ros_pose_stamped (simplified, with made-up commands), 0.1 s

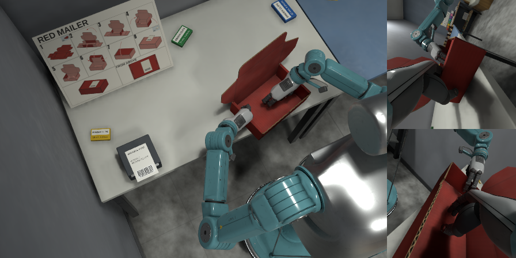R 426 -16 798, 7 2 -100, -4 100 1, 35, tips 15 22 125, 21 72 126, 4 72 125. L 428 139 815, 49 -19 -85, -14 95 -29, 4, tips 16 -40 121, 21 -58 123, 4 -59 123. Base. Camera 19 512 2122, 31 -14 -94, -42 -91 0
right_pose: {position: {x: 0.4258, y: -0.0157, z: 0.7983}, orientation: {x: -0.022, y: 0.999, z: 0.008, w: 0.035}}
right_gripper: {position: 0.0349}
right_thumb: {thumb_x: 0.0155, thumb_y: 0.0222, thumb_z: 0.1246}
right_index: {index_x: 0.0208, index_y: 0.0720, index_z: 0.1256}
right_middle: {middle_x: 0.0040, middle_y: 0.0722, middle_z: 0.1254}
left_pose: {position: {x: 0.4276, y: 0.1389, z: 0.8148}, orientation: {x: -0.103, y: 0.956, z: -0.124, w: 0.245}}
left_gripper: {position: 0.0038}
left_thumb: {thumb_x: 0.0160, thumb_y: -0.0400, thumb_z: 0.1209}
left_index: {index_x: 0.0214, index_y: -0.0582, index_z: 0.1228}
left_middle: {middle_x: 0.0044, middle_y: -0.0592, middle_z: 0.1230}
base: {forward: 0.0000, left: 0.0000, turn_left: 0.000}

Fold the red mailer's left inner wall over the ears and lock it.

right_pose: {position: {x: 0.4248, y: -0.0164, z: 0.7881}, orientation: {x: -0.023, y: 0.999, z: 0.015, w: 0.032}}
right_gripper: {position: 0.0321}
right_thumb: {thumb_x: 0.0144, thumb_y: 0.0248, thumb_z: 0.1246}
right_index: {index_x: 0.0207, index_y: 0.0719, index_z: 0.1256}
right_middle: {middle_x: 0.0040, middle_y: 0.0722, middle_z: 0.1250}
left_pose: {position: {x: 0.4280, y: 0.1389, z: 0.8179}, orientation: {x: -0.097, y: 0.947, z: -0.184, w: 0.245}}
left_gripper: {position: 0.0000}
left_thumb: {thumb_x: 0.0198, thumb_y: -0.0686, thumb_z: 0.1063}
left_index: {index_x: 0.0195, index_y: -0.0402, index_z: 0.1155}
left_middle: {middle_x: 0.0050, middle_y: -0.0495, middle_z: 0.1189}
base: {forward: -0.0001, left: 0.0000, turn_left: 0.000}
